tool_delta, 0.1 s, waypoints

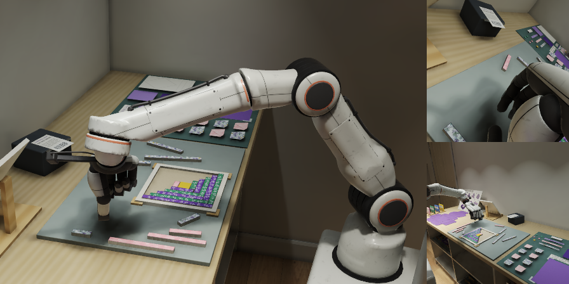R -213 733 1135, 0 100 1, -14 -1 99, 14, tips 24 42 155, 25 92 157, 9 62 106, -14 57 94, -30 55 84. Base. Camera 782, 2 43 90, 100 -6 0

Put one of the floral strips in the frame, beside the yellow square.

R527475509501499519501t500500500i500500500m500500500r500501500l500500500 B500501500
